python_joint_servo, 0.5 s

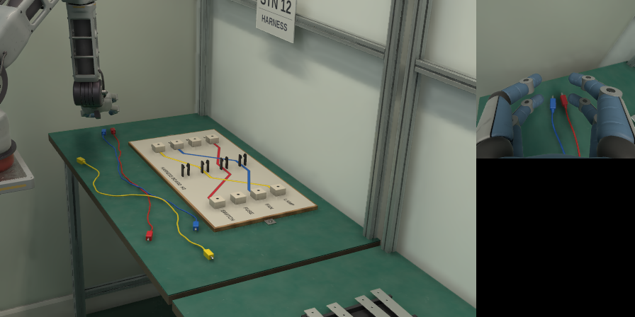R joints -35 51 126 -30 -59 83, 687 434 95, 39 79 -48, 92 -37 14, 39, tips 18 -28 147, 18 28 147, -18 28 147, -18 -28 147. Torso joints 473. Base. Camera 54 -1577 817, 45 80 -39, 88 -48 4
arm.servo_j([-0.608, 0.888, 2.202, -0.519, -1.025, 1.440])
arm.gripper.move(0.039)
arm.move_thumb(0.018, -0.028, 0.147)
arm.move_index(0.018, 0.028, 0.147)
arm.move_middle(-0.018, 0.028, 0.147)
arm.move_ring(-0.018, -0.028, 0.147)
torso.move(0.473)
base.move(0.000, 0.000, 0.000)

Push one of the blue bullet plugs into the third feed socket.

arm.servo_j([-0.601, 0.956, 2.172, -0.536, -1.109, 1.588])
arm.gripper.move(0.040)
